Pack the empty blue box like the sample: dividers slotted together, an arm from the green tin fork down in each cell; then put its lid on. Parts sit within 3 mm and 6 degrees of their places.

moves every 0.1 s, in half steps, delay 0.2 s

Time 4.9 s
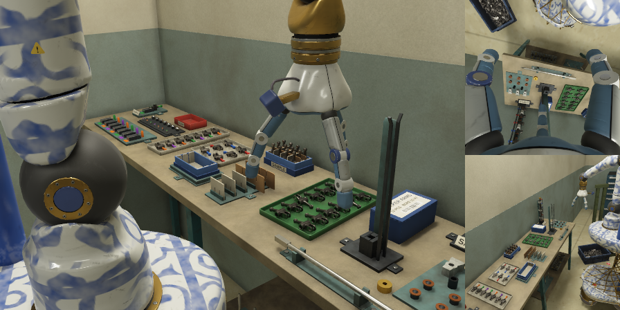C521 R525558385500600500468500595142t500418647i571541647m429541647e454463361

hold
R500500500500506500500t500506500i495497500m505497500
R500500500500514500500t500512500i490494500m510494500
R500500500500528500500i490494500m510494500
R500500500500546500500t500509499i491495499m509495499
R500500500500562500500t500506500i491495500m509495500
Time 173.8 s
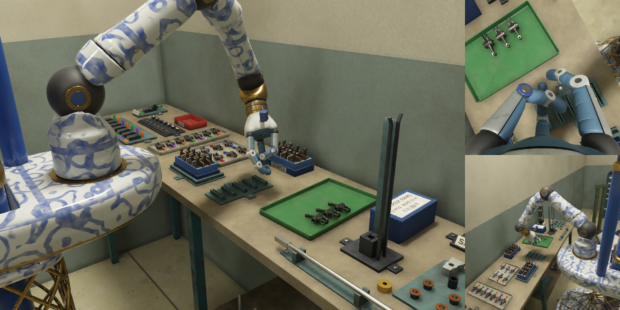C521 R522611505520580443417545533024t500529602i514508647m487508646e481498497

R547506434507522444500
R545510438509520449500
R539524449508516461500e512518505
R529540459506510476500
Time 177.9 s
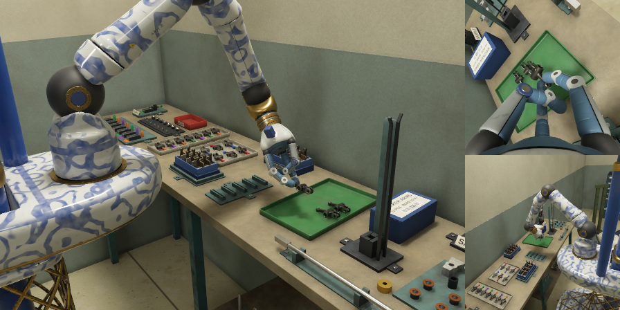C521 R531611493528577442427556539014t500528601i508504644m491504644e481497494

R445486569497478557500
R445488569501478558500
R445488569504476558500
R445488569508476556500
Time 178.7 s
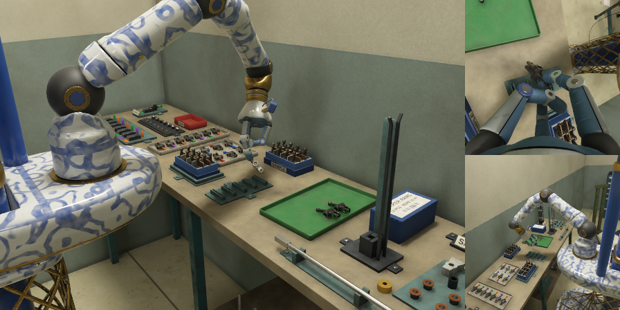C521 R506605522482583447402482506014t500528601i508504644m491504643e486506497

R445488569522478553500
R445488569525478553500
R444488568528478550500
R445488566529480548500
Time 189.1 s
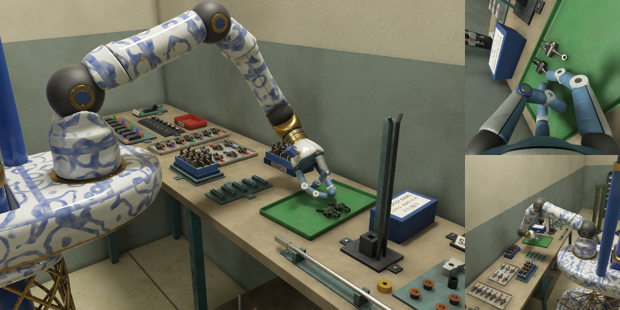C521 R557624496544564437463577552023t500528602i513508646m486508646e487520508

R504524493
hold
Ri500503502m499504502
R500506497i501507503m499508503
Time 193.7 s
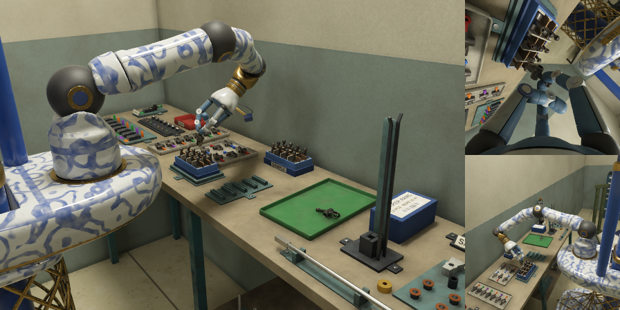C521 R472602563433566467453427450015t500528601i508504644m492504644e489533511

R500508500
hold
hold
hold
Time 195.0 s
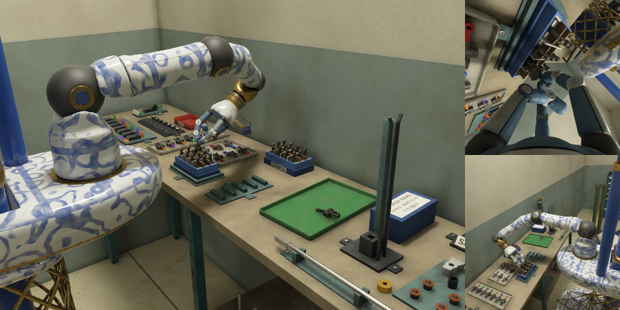C521 R471610563433564463455425452015t500527601i509504645m491504644e487540515

R504510496499500499500
R500510500493500493500
R495510506484500488500
R493510507478500485500
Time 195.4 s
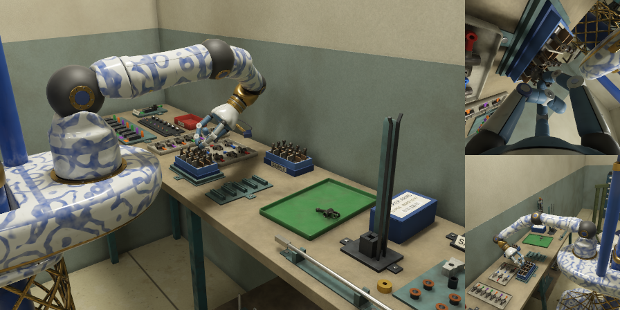C521 R472613563433564463454425453015t500527601i509504645m491504644e487541516

R495512509478500485500
R499512507
R502512504
R504512501
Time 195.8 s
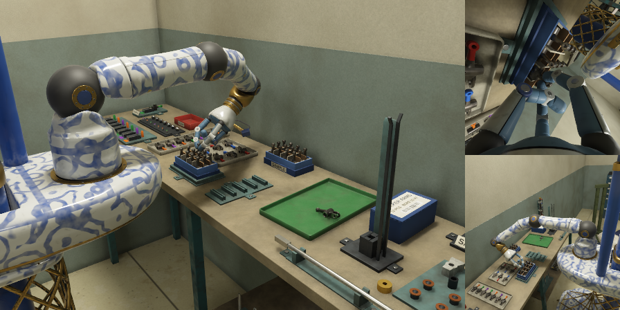C521 R471615564439565454446424464014t500527601i509504645m491504644e482545523

R504512501499500499500
hold
R501502501
hold
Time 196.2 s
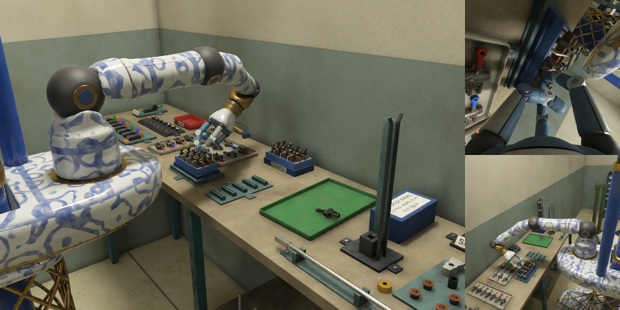C521 R472618565440565453446424465015t500527601i509504645m491504644e481547524

hold
Rt500501498i502501500m498501500
hold
hold
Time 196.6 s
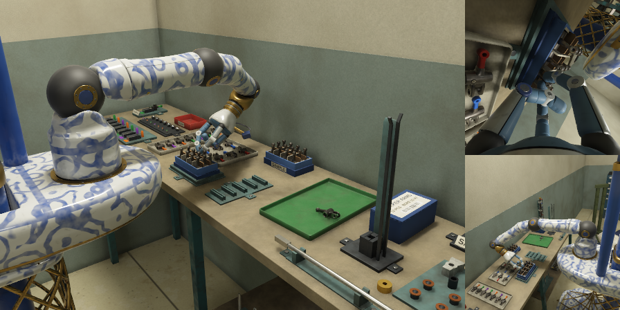C521 R472618565440565453446424465015t500527601i509505645m491505644e481547524

Rt500499500i502501500m498501500
Ri502500500
Ri503500500m498501500
Rt500500499m498501500
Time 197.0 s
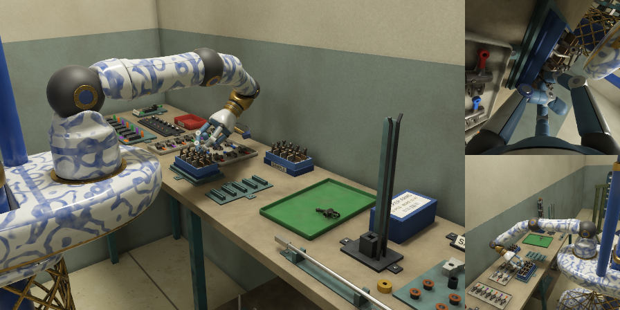C521 R472618565440565453446424465017t500527599i510506644m490505644e481547524

Ri503500500m498501500
Rt500500498i503500500m498501500
Rt500500499i503500500m498501500
Ri504500501m498500500
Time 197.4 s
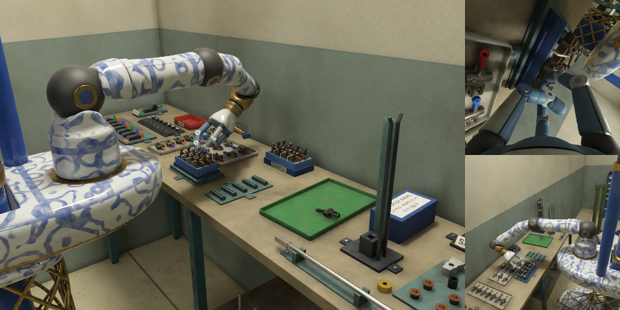C521 R472618565440565453446424465019t500527599i511506644m489506643e481547524

Rt500501501i505501502m497500500
hold
Rt500499499i504501502m497500500
R500498500501500499500t500500501i505502502m494501501
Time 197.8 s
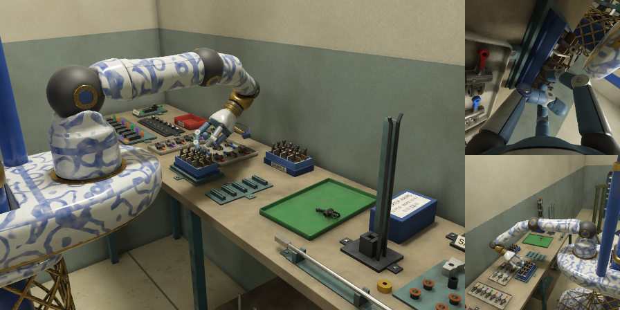C521 R472618565440565453446424465021t500527598i513507644m488507643e480547524

R506486503505500494500t500500501i505502503m492502502
R513474506509500487500m491503503
R516460504513500477500t500501501i500500501m497502503
R518454492511502470500i497499500m503500502
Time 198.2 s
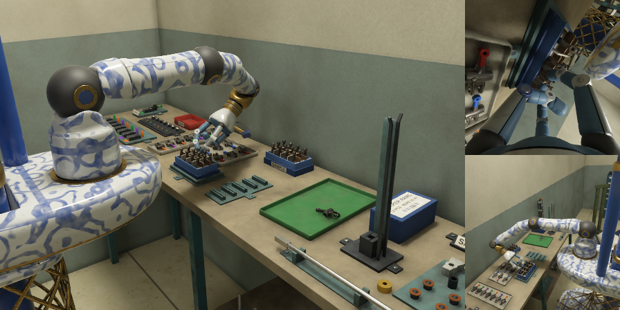C521 R473616565442568455443426463028t500527599i517508646m482508644e482542523

R532462467501510460500t500501502i496499500m506498501
R549478447488518454500m506498500
R561492434479524451500t500500502
R565500429477526454500
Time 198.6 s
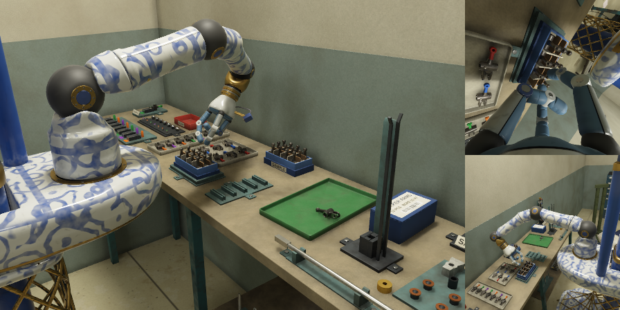C521 R479609562459582460425444463026t500528601i515508647m483509646e484523515

R566502428478528453500e496458478
R566502428481528450500e493460480
R566502425482526448500e488460484
R565502426485526448500
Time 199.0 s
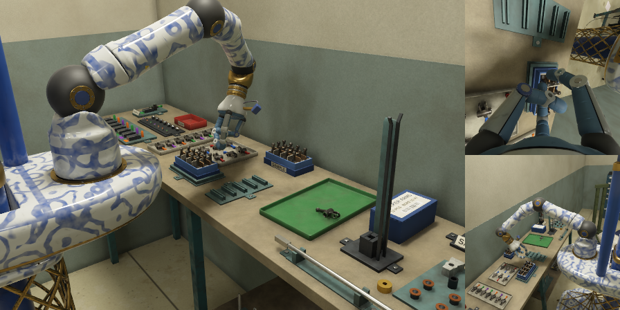C521 R494609547480586453405470487024t500528602i514508647m486508646e483513509

R566502428488526448500
R566502428492526447500
R565502426493526445500
R565504426496526445500
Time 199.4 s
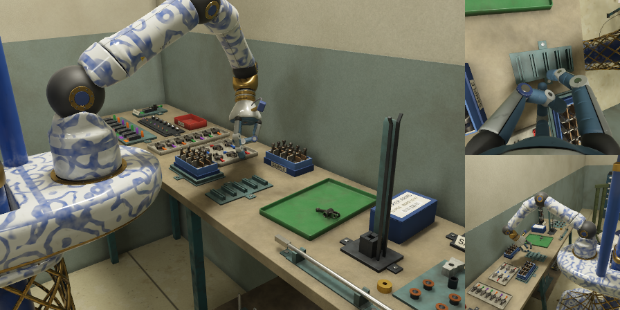C521 R509610531502584446401507509024t500528602i514508647m486508646e480505507

R566504428500524446500
R566504428503524446500
R565504426506524443500
R565506426509522443500e494494503
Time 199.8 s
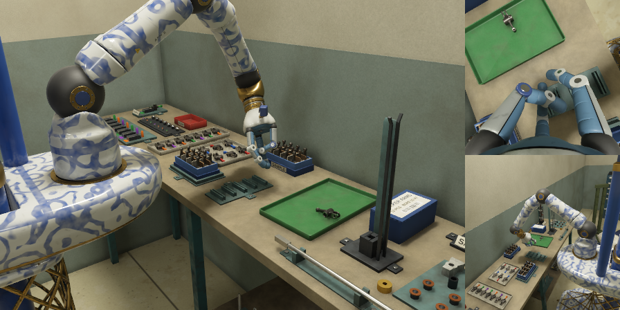C521 R523610515524579443415545527024t500528602i514508647m486508646e477501506

R563508428509520446500e500502503
R562512432510516450500
R550526445510512463500
R536540460505506477500
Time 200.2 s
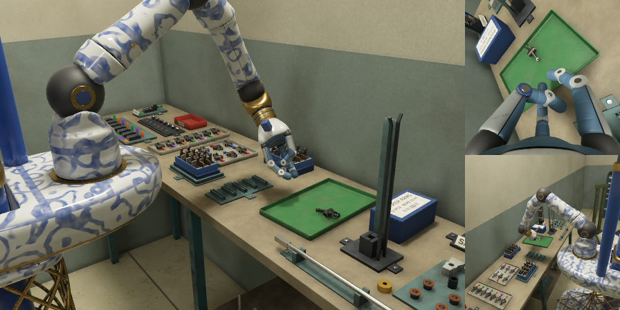C521 R538612499544569443444571543024t500528602i514508647m486508646e477501506

R523540475502502489500
R511532488
R504516496
hold
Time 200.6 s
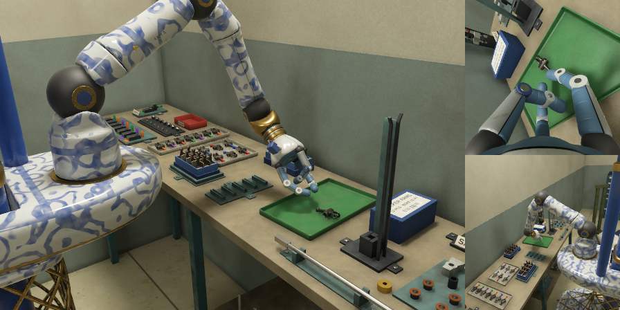C521 R545619492551565443457576548024t500528602i514508647m486508646e480507508

hold
R500500500
hold
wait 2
R508510491
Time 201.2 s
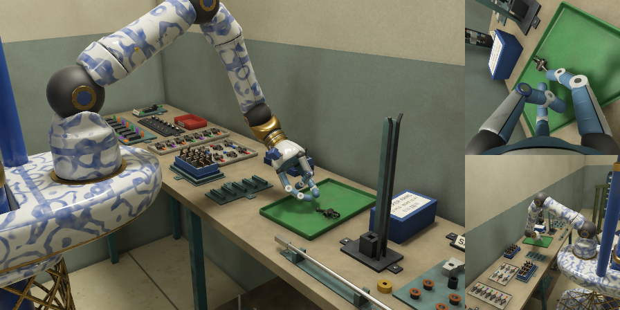C521 R546620491551564443457576548024t500528602i514508647m486508646e480508509

R515520484500502500500
R519528479
R516530479
R509528487
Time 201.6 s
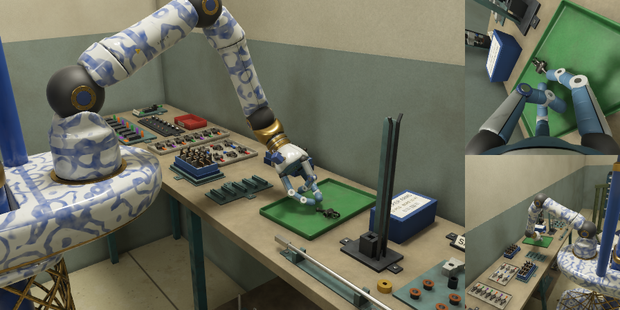C521 R548624489551564443457576548024t500528602i514508647m486508646e483511508

R504524493
R501514499
Ri500503501m500503502
Ri500507502m500507503
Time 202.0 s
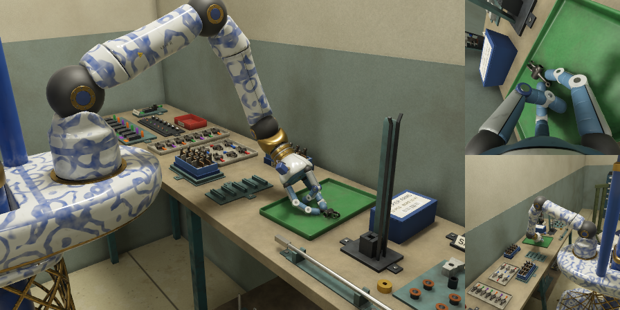C521 R550628487551564443457577548021t500528602i513504646m487504645e484515509

Ri500511502m501510503
Ri489502498m511502499
Rt500500498i483495490m517495490
Ri485494491m515495491
Ri490498494m510499493
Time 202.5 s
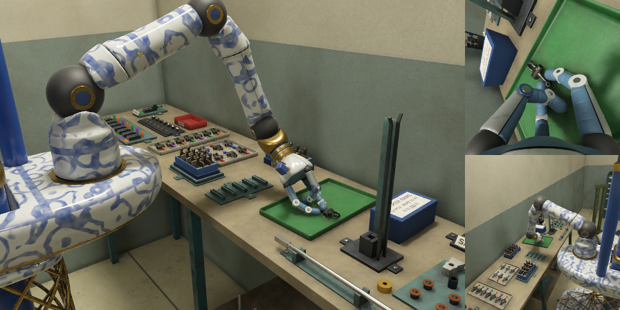C521 R550628487551564443457577548016t500528602i510505645m491504646e485515509

Ri490501495m511501495
hold
Rt500500501i490501496m511501495
hold
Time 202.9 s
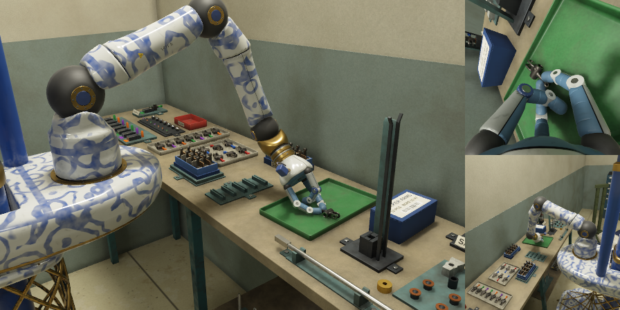C521 R550629487551564443457576548014t500528600i508502643m492502643e485516509

hold
hold
R500484500
R500464500
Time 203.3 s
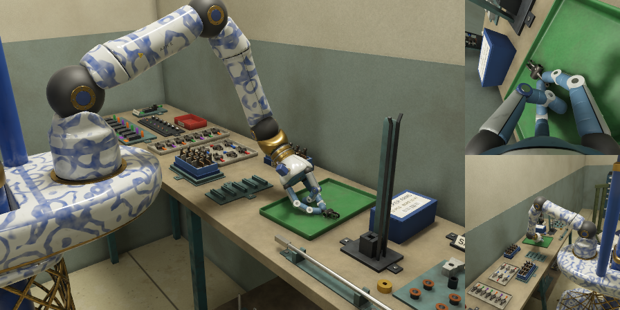C521 R550629487551564443457576548014t500528601i509503643m492502644e485515509

R496446504497500503500
R488436513498498509500
R472440531494494522500
R454450550490490534500
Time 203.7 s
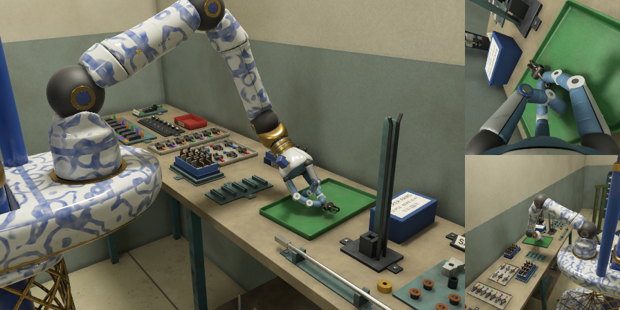C521 R549621488550565443456576547015t500528601i509504644m492503644e481507506

R439468566486486545500
R433478574487484550500
R430484577490484553500
R429486578491484554500e508506497
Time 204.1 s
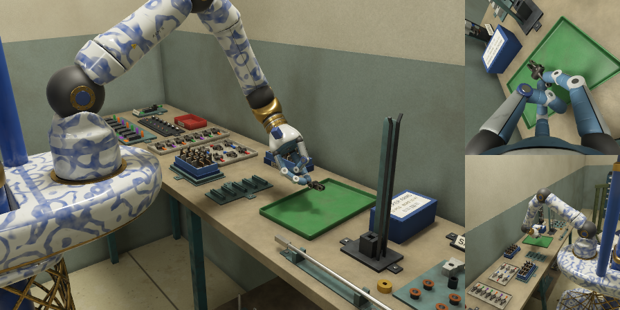C521 R538611499538572441434565537015t500528601i509504644m492504644e478501504

R428488575494482554500
R428488575497480554500
R429486578500480554500
R429486578502480554500
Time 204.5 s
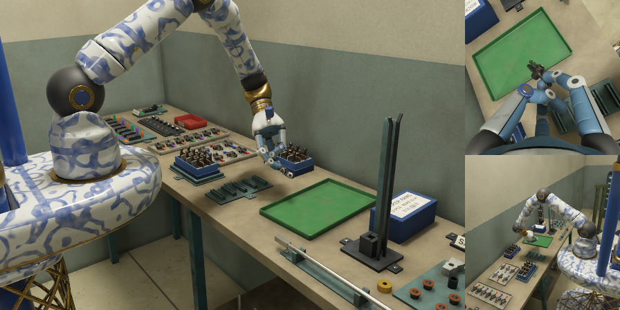C521 R522608514516579440410536523015t500528601i509504644m492504644e479502505

R428488575505480554500
R428488575508480553500
R429488578511480553500
R427488577512480552500
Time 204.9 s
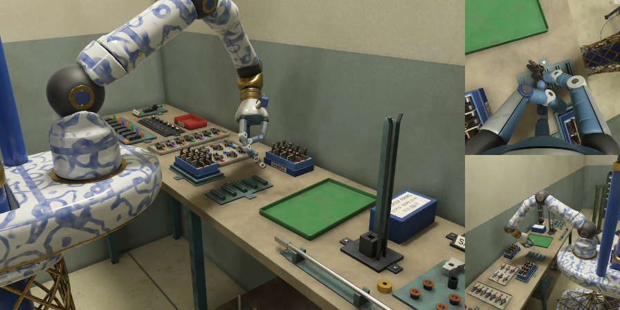C521 R506605531495582443400499509015t500528601i509504644m492504644e480507508

R428488575515480552500
R427488577518480552500
R428488575521480549500
R427488574522480547500
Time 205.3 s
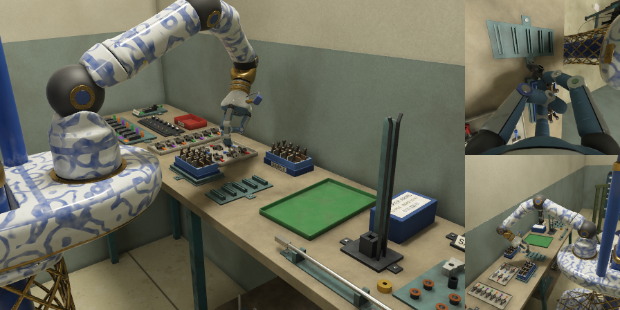C521 R490602547472581448408463491015t500528601i509504644m492503644e482515513

R428488573525482547500
R432490571526484546500
R445502558520488540500
R457516544513490533500
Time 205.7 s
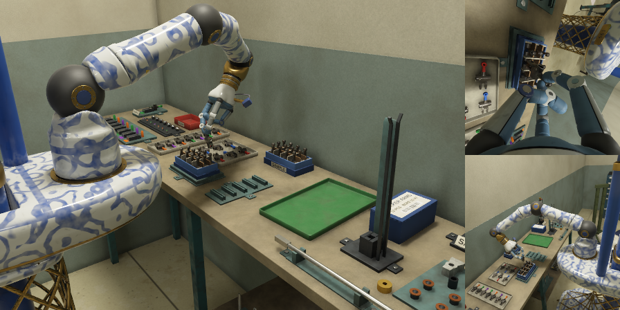C521 R474600563453576455428437470015t500528601i509504644m492503644e481524519

R476528527505496524500
R492530509499500513500
R500518500497500506500
R500506500499500501500
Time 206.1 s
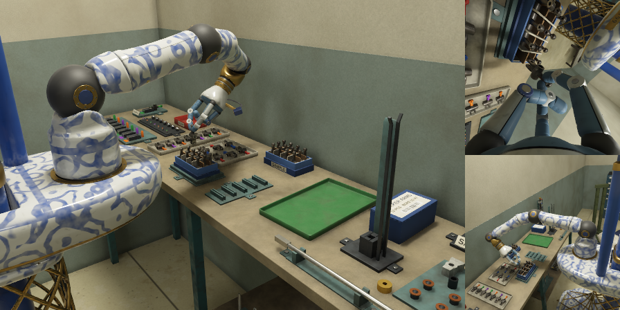C521 R466603571440567457444426462015t500528601i509504644m492503644e480536524

hold
hold
hold
hold
R500502500500496500500t500499501i494499498m507500497
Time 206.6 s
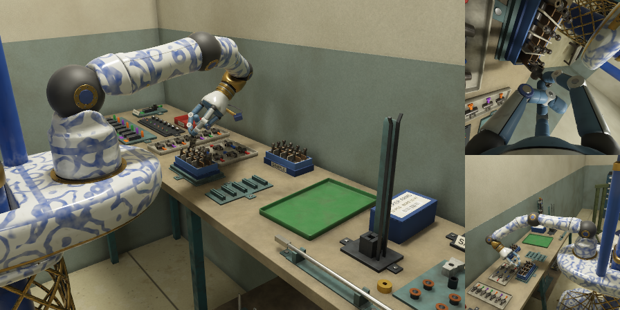C521 R466605571439566457446425462015t500528601i509504644m492503644e479537525

R501506501500494500500t500499500i494499497
R500514503500494500500
R499520501499494499500t500500499
R497524500t500500499
R496524502500498500500t500500499i496500498m504500498
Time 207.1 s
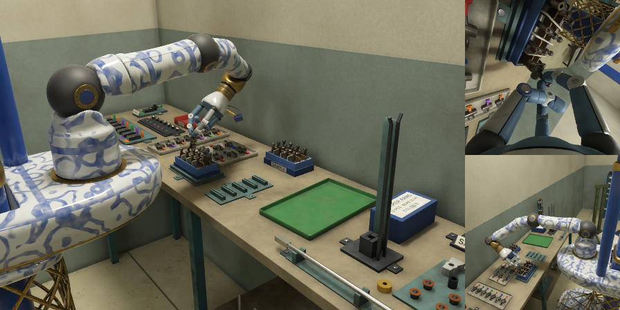C521 R466607571440566454447425461014t500527601i509504644m492504644e478540527

R499520501
R500516500
R503510497
R505508494
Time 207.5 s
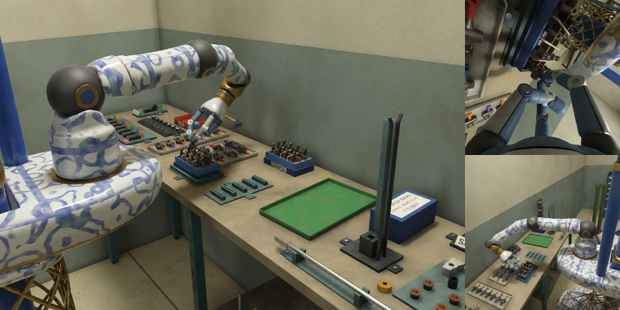C521 R466611571441566453448425460015t500527600i509504644m492504644e477543528

R505510494
R501510496
R499510499
R500512500
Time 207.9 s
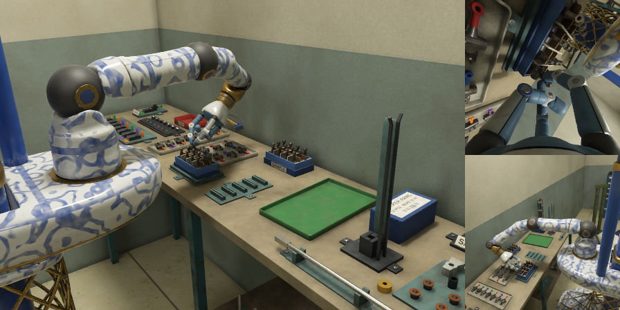C521 R467614570441566453447425460015t500527600i509504644m492504644e477544528

R503512503
R502510504
R502510504
R502510504
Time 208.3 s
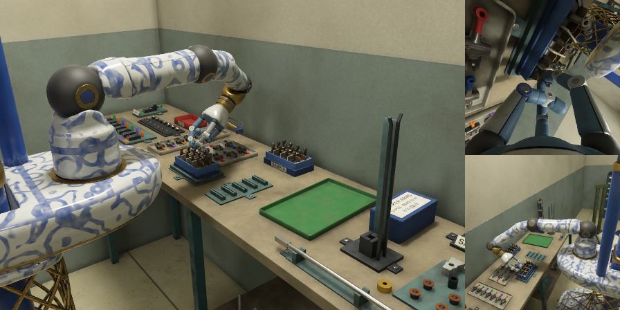C521 R467616571441566453447425460015t500527600i509504644m492504644e476547529

R503506503
hold
hold
hold
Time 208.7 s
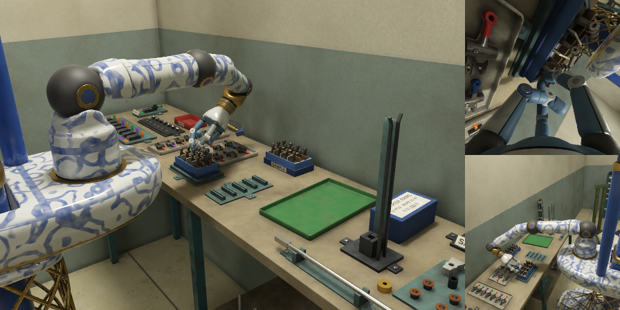C521 R467618571441566453447425460015t500527600i509505644m492504644e475549529

Rt500500499i502501500m498501500
hold
hold
Ri502501500m498502500
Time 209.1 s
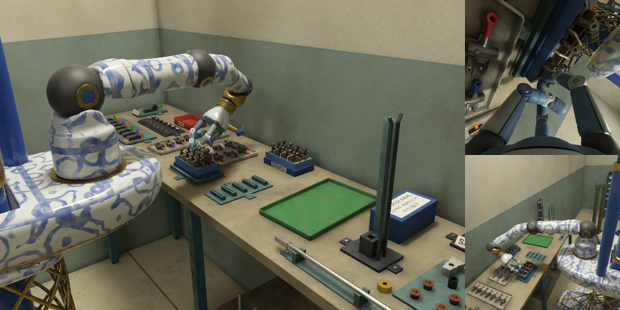C521 R467618571441566453447425460017t500527599i510505644m490504644e475549529

Ri502501500
Rt500499500
Ri502501500m498501500
Ri502501500m498501500
